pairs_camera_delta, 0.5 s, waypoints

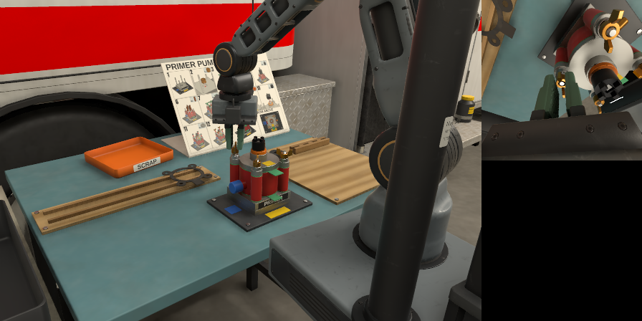R -13 -42 912, -1 92 40, 100 5 -9, 13. Base. Camera 466, 1 -92 -39

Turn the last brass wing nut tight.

position x=+0 y=-8 z=-3 rotation rx=+0.1 ry=+0.1 rz=+0.0 grip=-13
